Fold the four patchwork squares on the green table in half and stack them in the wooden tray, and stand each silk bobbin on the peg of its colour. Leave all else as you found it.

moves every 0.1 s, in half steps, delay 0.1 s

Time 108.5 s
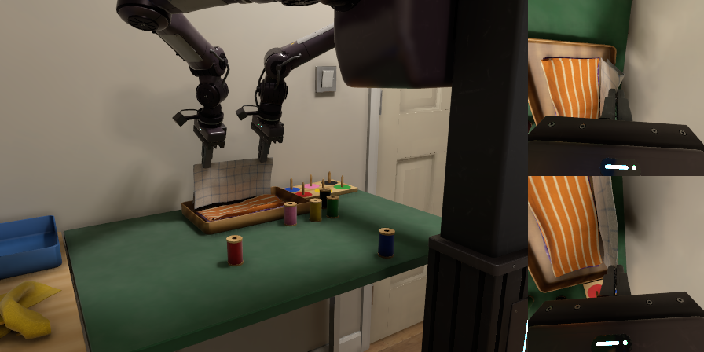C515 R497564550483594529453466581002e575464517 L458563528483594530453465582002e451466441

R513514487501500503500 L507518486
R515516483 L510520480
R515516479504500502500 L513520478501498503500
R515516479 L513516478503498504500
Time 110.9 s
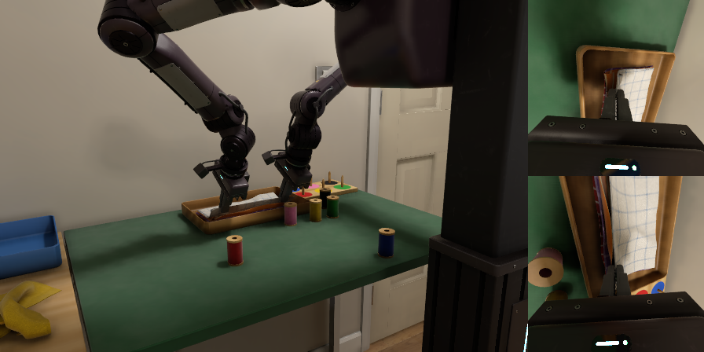C515 R511587526475588541456452576002e581476520 L472587503476588542456452576002e447478428

L501498498
hold
R503498499500502500530 L501498498500500500530
hold
hold
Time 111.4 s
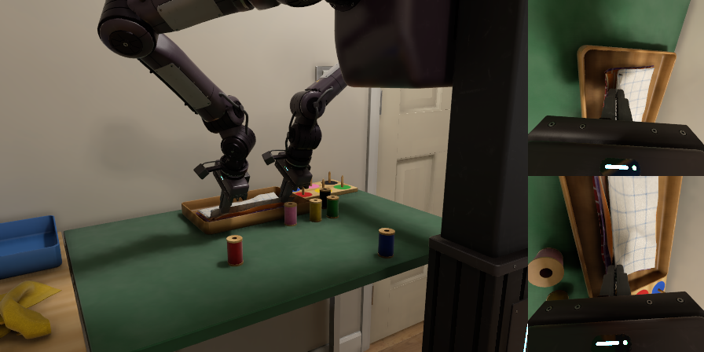C515 R511587526475588541456452576002e581476520 L472587503476588542456452576004e447478428

hold
hold
hold
hold
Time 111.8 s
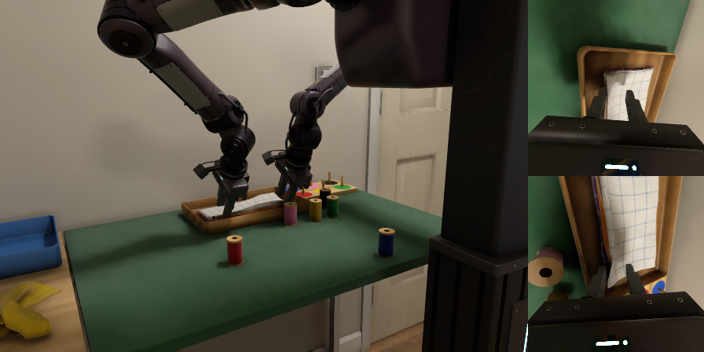C515 R511587526476588541456452576032e581476520 L472587503476588541456452576032e447478428

hold
L503496499
R503488495503500499500 L505486494
R505476489 L508476488
R510462485 L511464483
R513456482 L512456481e491480487
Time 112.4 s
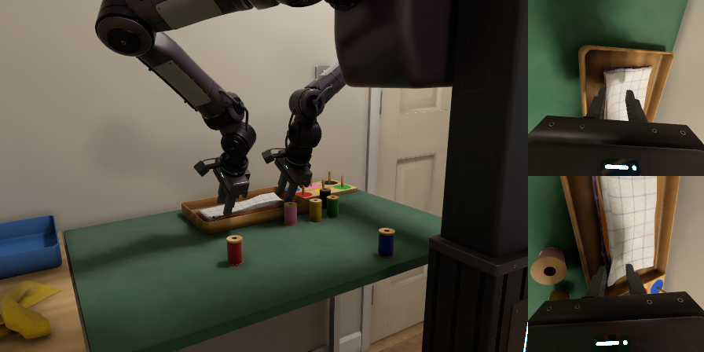C515 R512583524476587542456451576032e582473520 L472583502476588542456452576032e445476426

R514454480498502499500e505472507 L512452481e491476487
R516456486496502498500 L508456479498500499500
R513464488496500498500 L505466485496500498500
R511476492496500498500 L504476488496500498500
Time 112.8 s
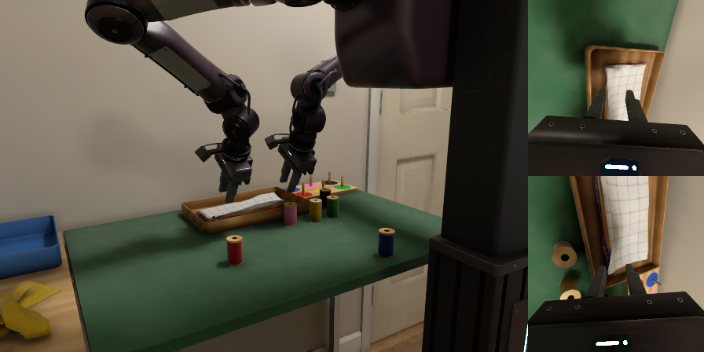C515 R515574521477588541456453577032e584468522 L474574497476588541456453576032e444471422

R506486496
L502496496
hold
hold
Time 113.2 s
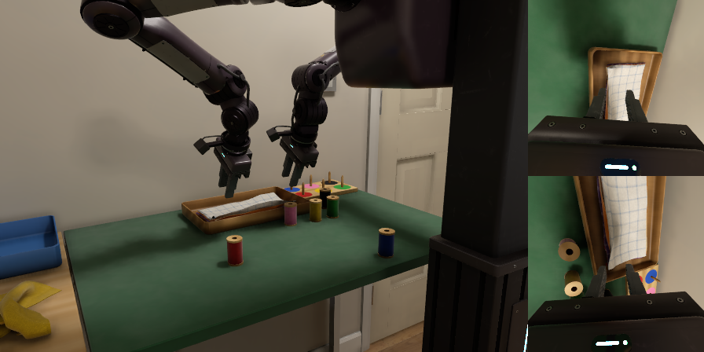C515 R515572520477589540456454577032e585467523 L474572496477589540456454577032e443471421

R505498494498508504524 L495494493498500499500
R506498487495516506500 L484490483495500497500
R507496481494522508500 L476486472495500497500
R508494479494528513500 L471484463495500497500
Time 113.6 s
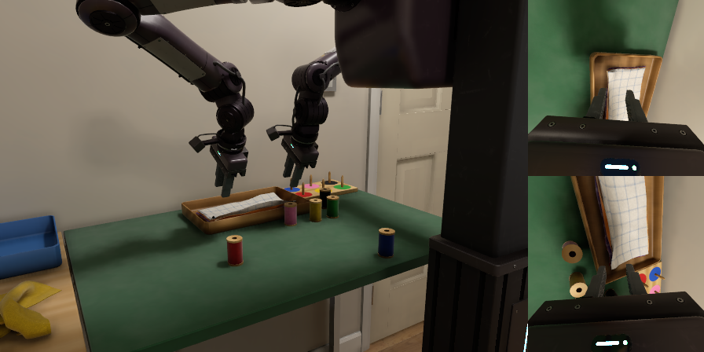C515 R516571518478589539466455583047e585469523 L471570493478590537455457578032e442469416

R509496478493530514500 L470484458493500496500
R508496479492530512500e501514498 L470484458493500496500
R507496481492532512500e496512496 L470484458493500496500
R505498480493532514500 L470486454491500496500
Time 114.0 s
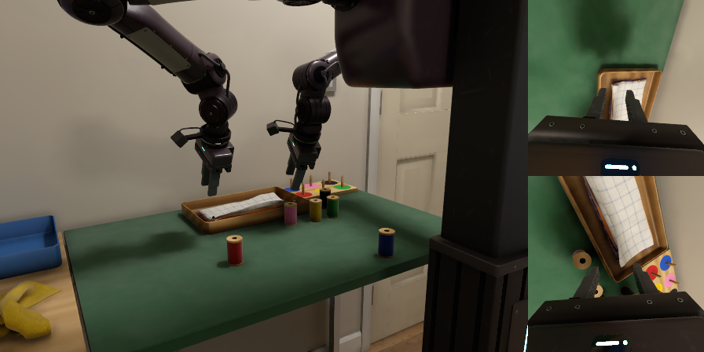C515 R517571514479589539491458590056e586472523 L463567484481593533454462580032e441466404

R505498480493530514500 L469486451491500496500
R507498481492530512500 L470484449493500496500
R509498482492530512500 L470484447493500496500
R506498483493530514500 L469486446493498496500
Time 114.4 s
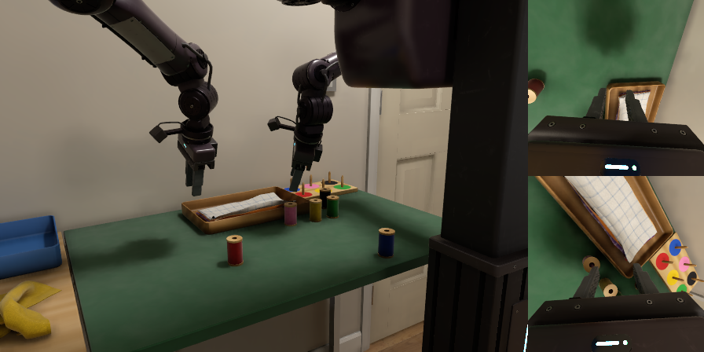C515 R518571509479590539517464592056e587476523 L456564473484595527453469583032e442465391

R506498483494530513500 L469488446493498496500
R504498482492530512500 L469488445493500496500
R504500484491530513500 L469488442493500496500
R504500487493530514500e500514496 L468488439493500496500
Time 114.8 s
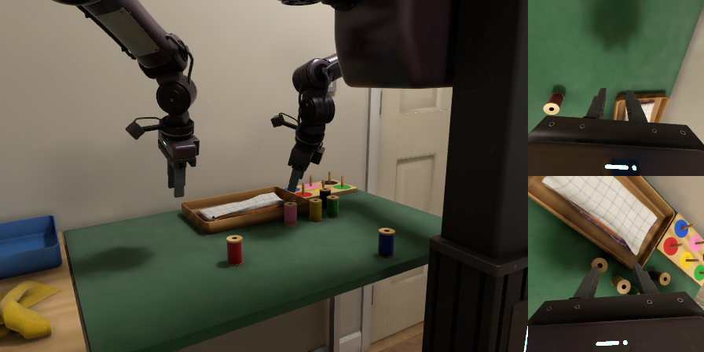C515 R519571506479590538541472587056e588481522 L449562460487597522452475584032e446464378

R505502485494530513500e496512496 L469488437493500496500
R503504486492530512500 L470488434493500496500
R500508487491530513500 L470488429493500496500
R500512487493530514500 L469488427493500496500e534508450
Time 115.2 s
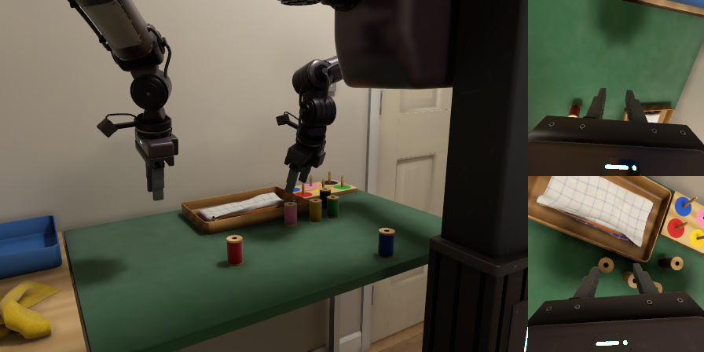C515 R519572503479590538562482576056e588484521 L441559446490598517451481585032e452464365

R500514487494530513500 L469490422493500496500e535510453
R498514486492530512500 L469490422493500496500e533504456
R498516486491530513500 L469490418493500496500e534500459
R497516487494528513500 L472490421493500496500e531500464
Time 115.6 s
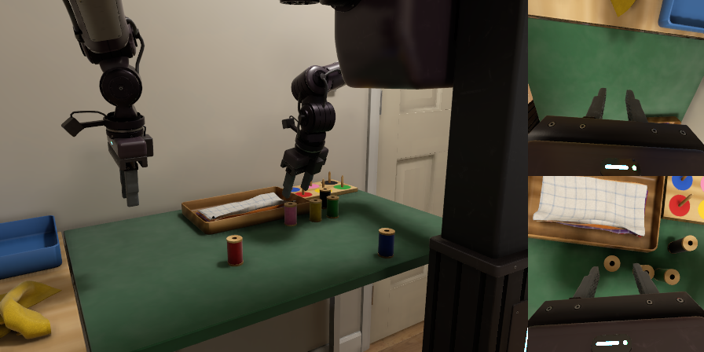C515 R518575500479590538579493561056e588490519 L434557429493599512451486586032e461465354

R497512492495522511500 L480492437493500496500e523504476
R498508495496516507500e507522490 L486494457e513502487
R502504496498508504500 L493496479
hold
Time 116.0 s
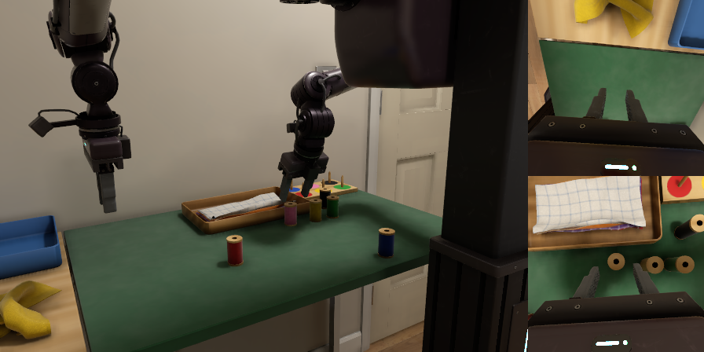C515 R517578499479590538587499550056e589494517 L430556419495599509450490586032e465466349

hold
hold
R500510504
R497522510e507516495
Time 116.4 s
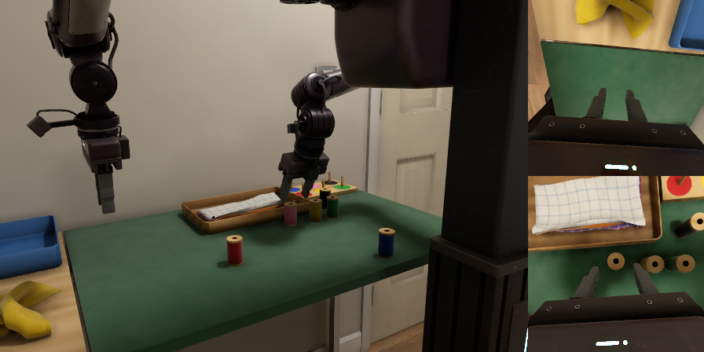C515 R517579499479590538586499550056e589494517 L430556419495599509450490586032e465466349

R495532515e515528492
R493538519e516532490
R491540518499500502500e514528489
R491540518e513526488
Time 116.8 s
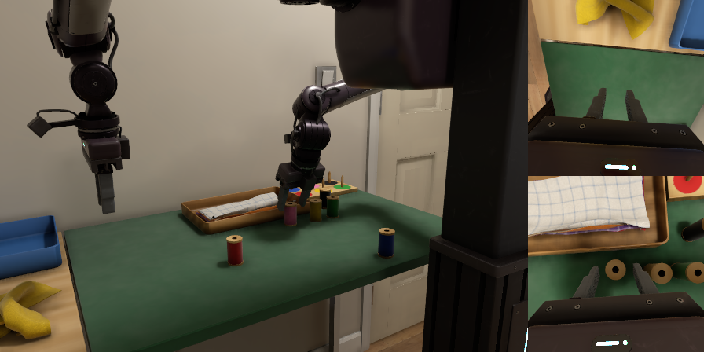C515 R515587503479590537587500550056e593501515 L430556419495600509450490586032e465466349

R493532514e507518490
R498520508e504512493
R501508503e502506496
R502502501
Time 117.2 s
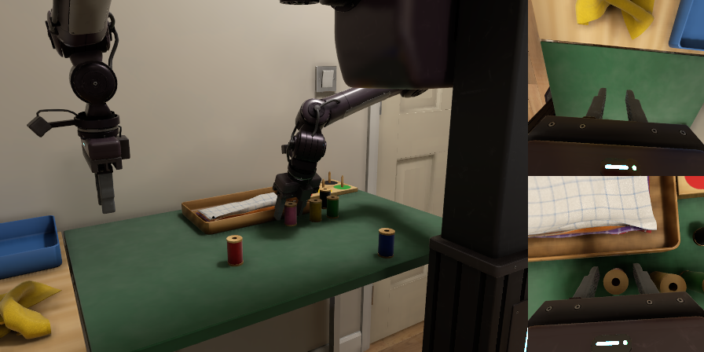C515 R514592505479590537587500550056e594504513 L430556419495599509450490586032e465466349

hold
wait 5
R501498498
hold
hold
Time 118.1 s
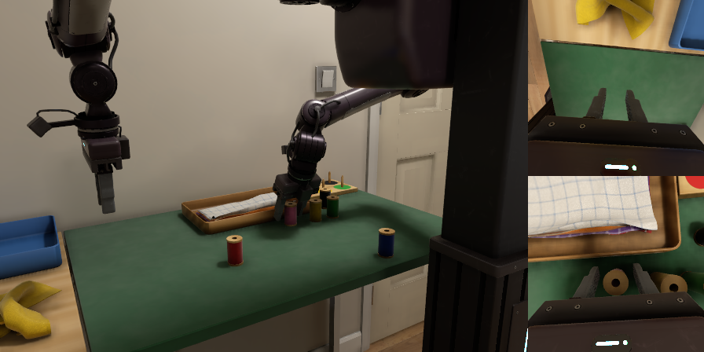C515 R513592505478590537586500550056e594504513 L430556419495599509450490586032e465466349

hold
R503498499500500500496
hold
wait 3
R503500499500500500496
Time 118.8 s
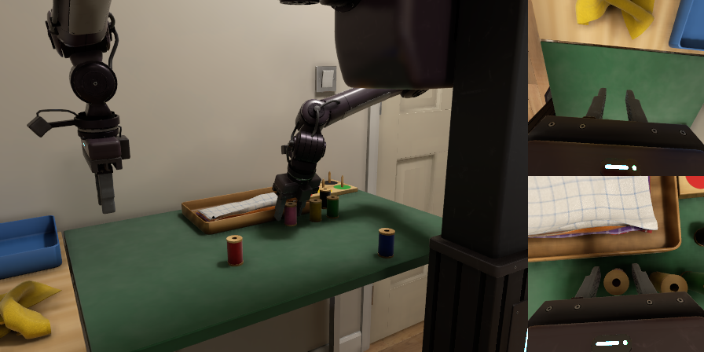C515 R513592505479590537586500550052e594504513 L430556419495599509450490586032e465466349

hold
R503498499500500500496
hold
R503498499502500501496
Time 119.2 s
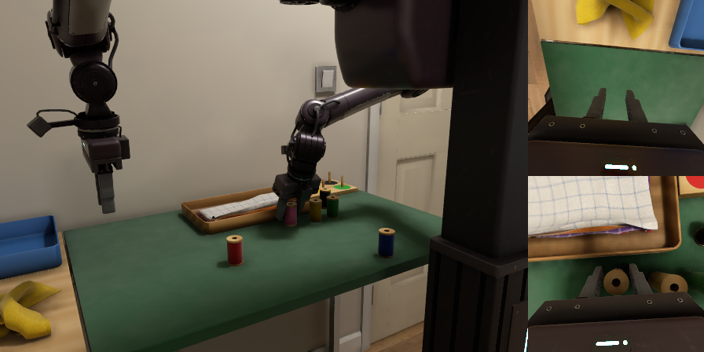C515 R514592505479590537586500550044e594504513 L430556419495599509450490586032e465466349

hold
R503498499500500500496
hold
R503500499499500502496
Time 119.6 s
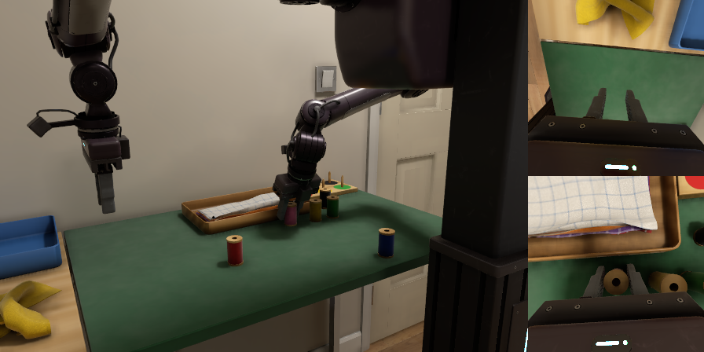C515 R514592505479590538586499550036e594504513 L430556419495599509450490586032e465466349

hold
R502500501500500500496
hold
hold
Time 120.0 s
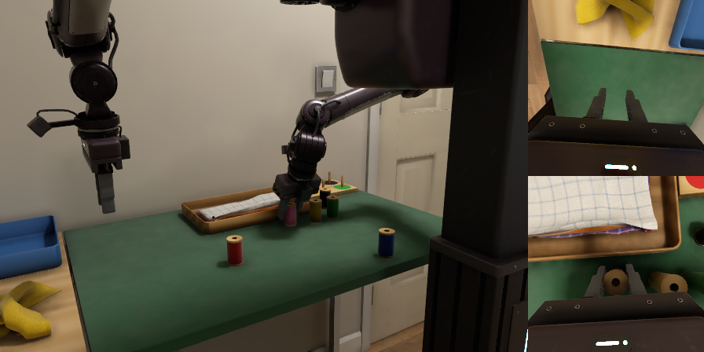C515 R514592505478590537586500550032e594504513 L430556419495599509450490586032e465466349

hold
hold
R502476501
R504450502e512506499
R504430509e516508499
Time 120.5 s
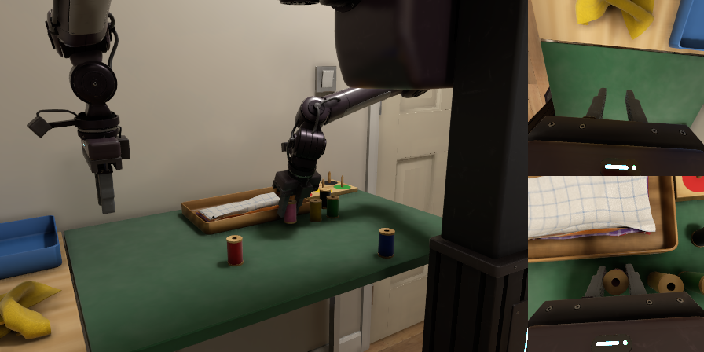C515 R513587506478590537586500550032e596504514 L430556419495600509450490586032e465466349

R507424521502502501500
R513434545
R519452565
R523468579
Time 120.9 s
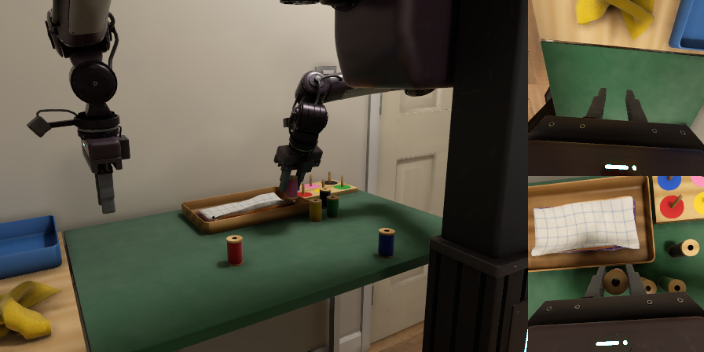C515 R516573515478590538587500550032e601502517 L430556419495599509450490586032e465466349

R525478584
R527488585
R527494585e537472521
R528498583e532474516
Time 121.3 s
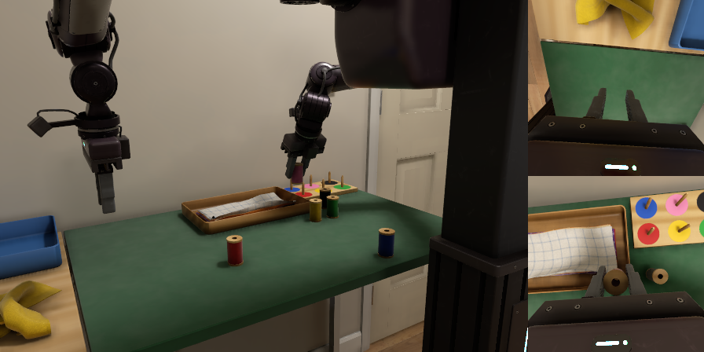C515 R521570534478590538587500550032e610496522 L431556419495600509450490586032e465466349

R528500583e530478512
R530500584
R530498584
R530498584
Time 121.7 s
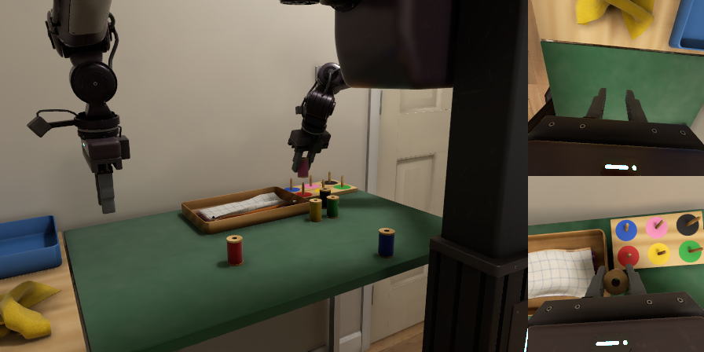C515 R527571552478590538587500550032e617492524 L430556419495600509450490586032e465466349

R529500586
R527500585
R525502584
R521508584e482488505
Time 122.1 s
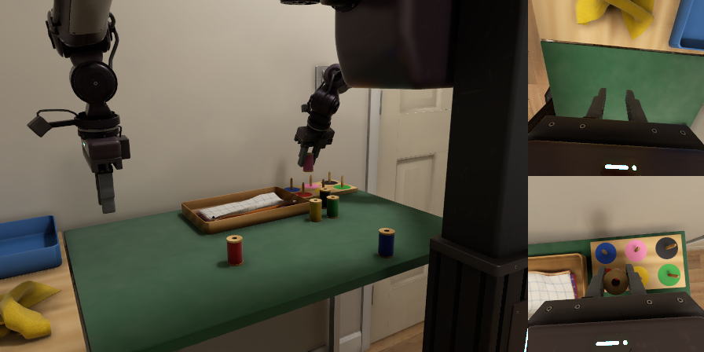C515 R532571572479590538587500550032e618489525 L430556419495599509450490586032e465466349

R518514580e474492503
R514516563e473498500
R510516538
R505508518
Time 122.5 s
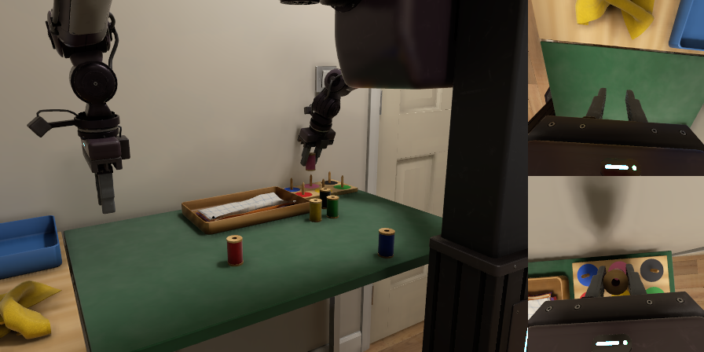C515 R535575586478590538587500550032e614488525 L430556419495600509450490586032e465466349

hold
hold
hold
R504502496
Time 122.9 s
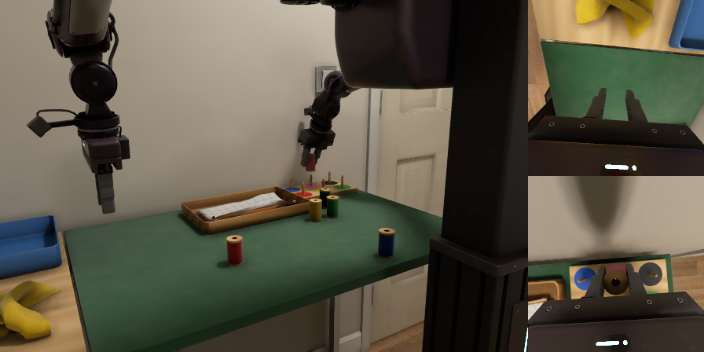C515 R535575586478590538587500549032e613489525 L430556419495599509450490586032e465466349

R504508493500498500500
R504510493
R504510496
R504510497
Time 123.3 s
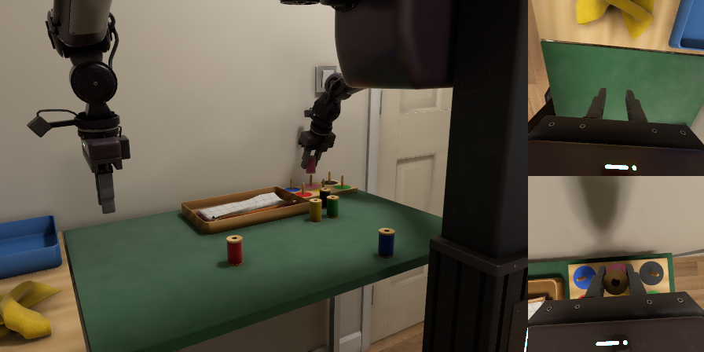C515 R535577586478590538586500550032e613489525 L430556419495600509450490586032e465466349

R503510499
R503508499
R503508499
R503510499
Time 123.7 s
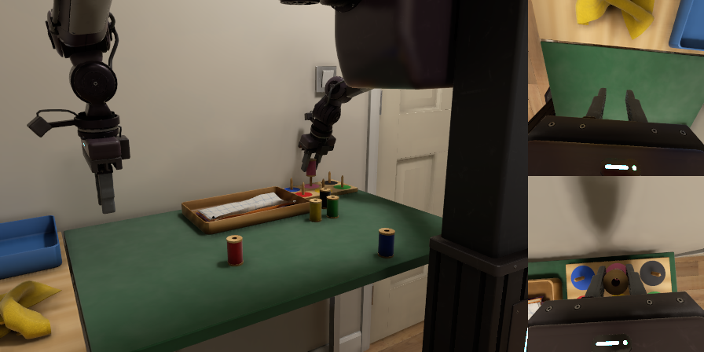C515 R535580586478590538586500550032e613491524 L430556419495600509450490586032e465466349

R503510499
R501508498
R503508499
R504510497
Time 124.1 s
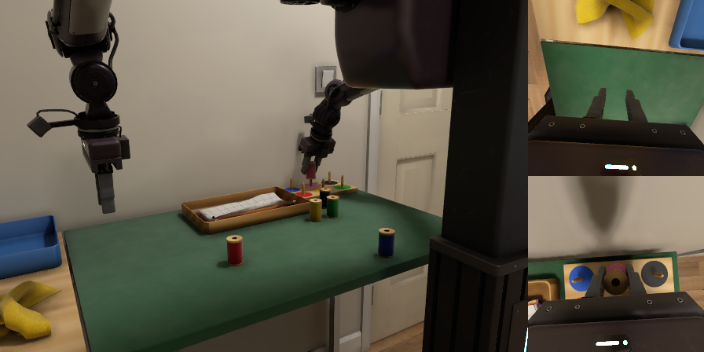C515 R535582586478590538586500550032e612492524 L430556419495599509450490586032e465466349

R504510497
R503510499
R503510499
R501510498
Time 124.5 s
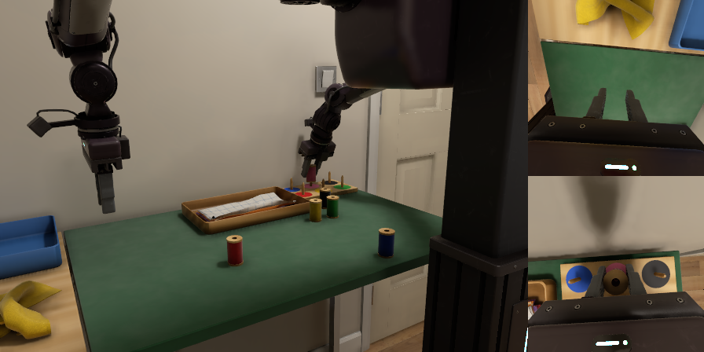C515 R535585586478590538586500550032e611493523 L430556419495599509450490586032e465466349

R501508498
R503508499
R503510499
R504510497
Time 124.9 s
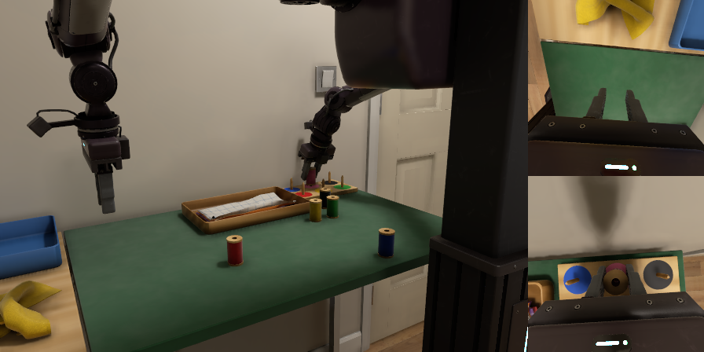C515 R535587586478590538586500550032e610494523 L430556419495599509450490586032e465466349

R504508497
R503506499
hold
hold
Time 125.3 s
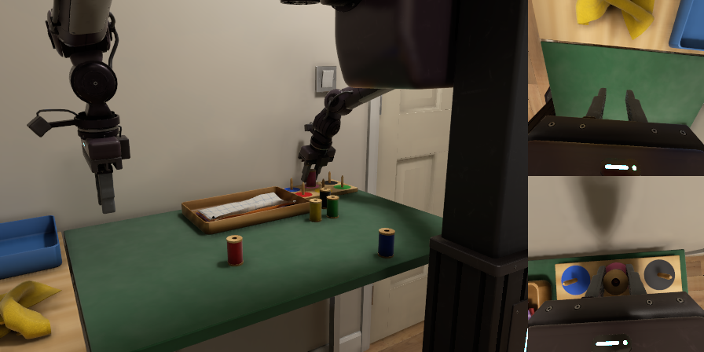C515 R535588586478590538586500550032e609495522 L431556419495599509450490586032e465466349

R503498499
hold
hold
hold
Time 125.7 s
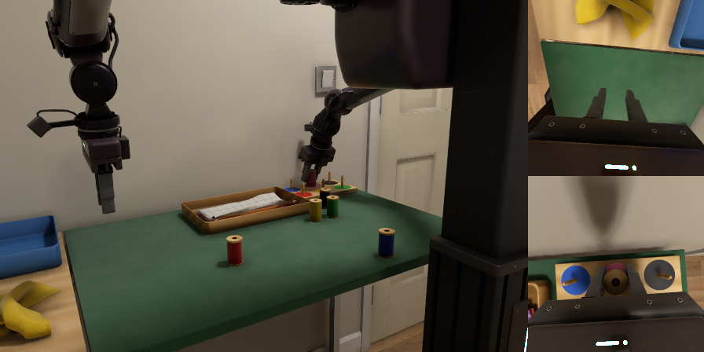C515 R535588586478590538586500550032e609495522 L430556419495600509450490586032e465466349

hold
hold
R503500499500500500524
hold
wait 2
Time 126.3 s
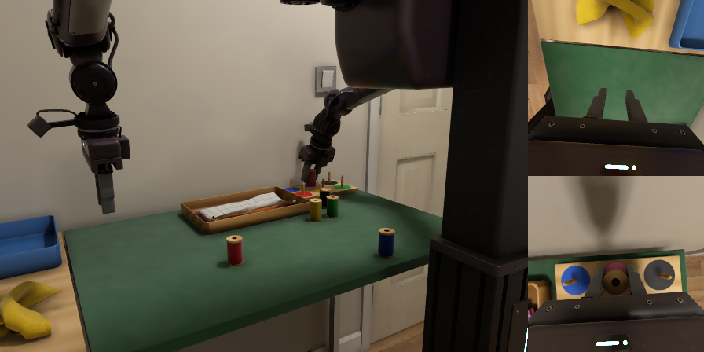C515 R535589586478590538586500550047e609495522 L430556419495599509450490586032e465466349

hold
hold
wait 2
R504484496
R507462490
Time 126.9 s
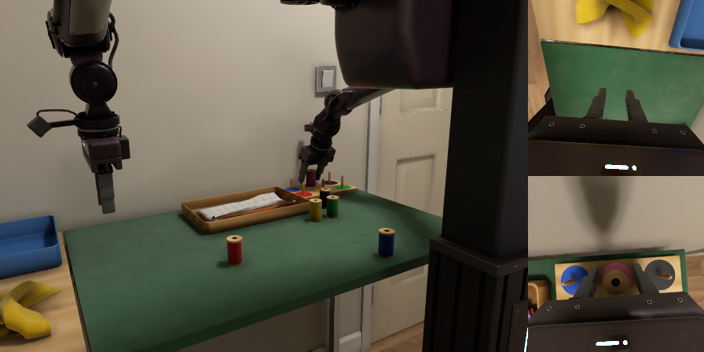C515 R535588585478590538586500550056e610494523 L430556419495600509450490586032e465466349

R513440482
R519426471
R519436453
R514466427e542490501
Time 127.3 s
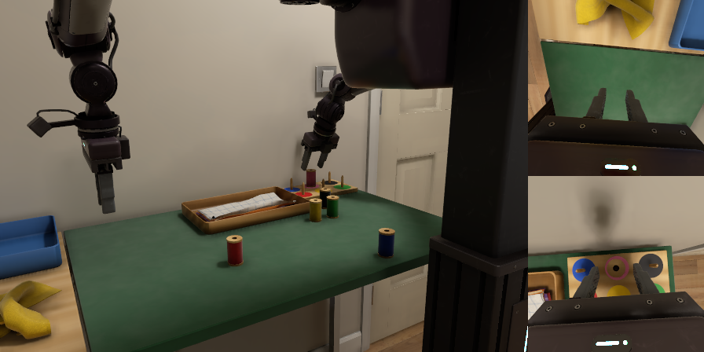C515 R538574579478590538587500550056e621490525 L431556419495599509450490586032e465466349

R508490408498500499500e529502496
R502498403e521508495
R501500404
R504502406
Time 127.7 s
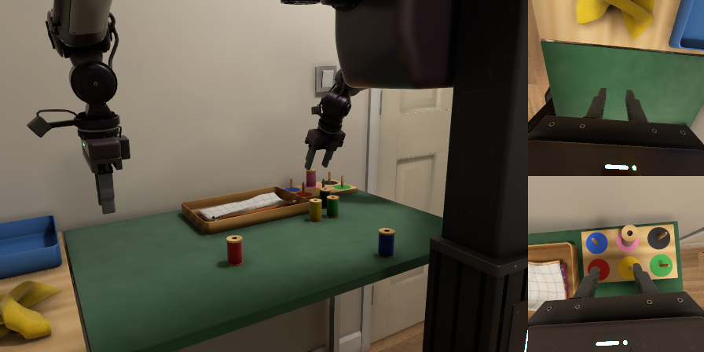C515 R539573559478590538587500550056e628491523 L430556419495600509450490586032e465466349

R508510408
R512524412
R512546432e503520490
R506572465e494522490
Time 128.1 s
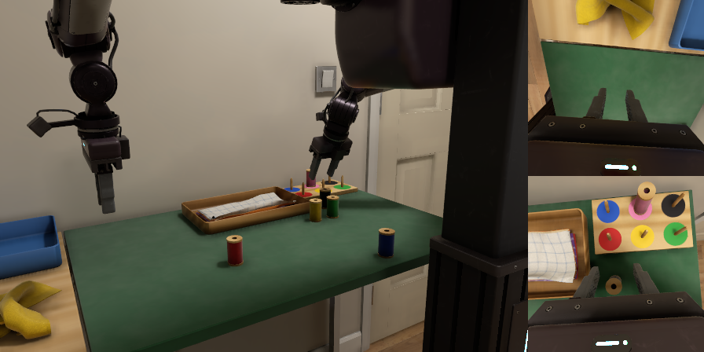C515 R541578540479590538587500550056e630495521 L431556419495599509450490586032e465466349

R502576487e489524490
R502560496e488518492
R503536499499500502500
hold
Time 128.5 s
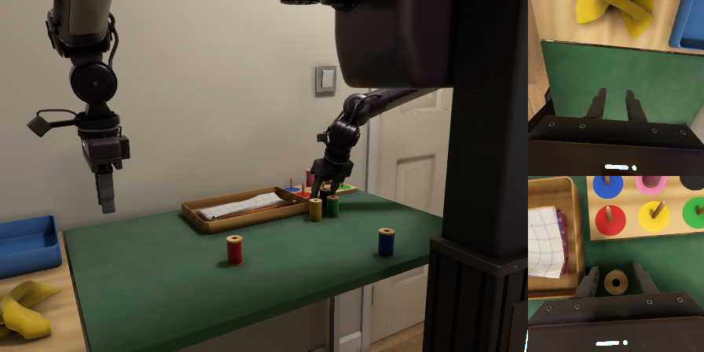C515 R540592539478590537587500550056e628499519 L430556419495600509450490586032e465466349

hold
R503498499
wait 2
R501498498500500500496
hold
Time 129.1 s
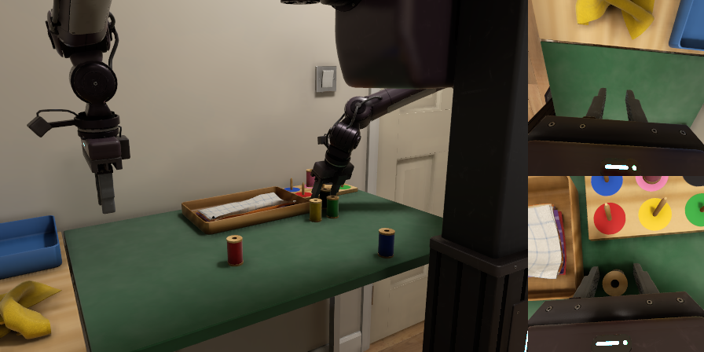C515 R541592539478590537587500550056e628499519 L430556419495600509450490586032e465466349

hold
R503500499
R503500499500500500496
hold
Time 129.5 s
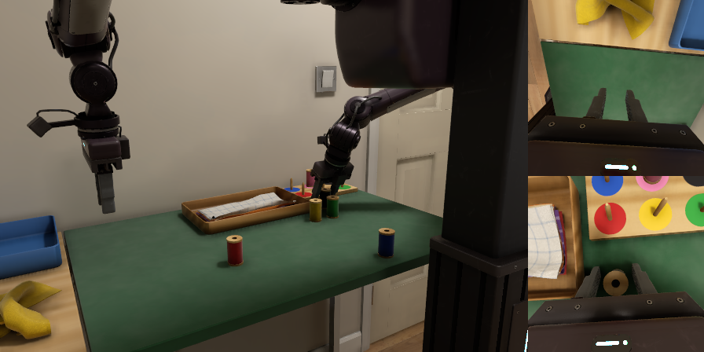C515 R541592539478590537587500550048e628499519 L430556419495599509450490586032e465466349

R502498501500500500496
hold
R503498499500500500496
hold
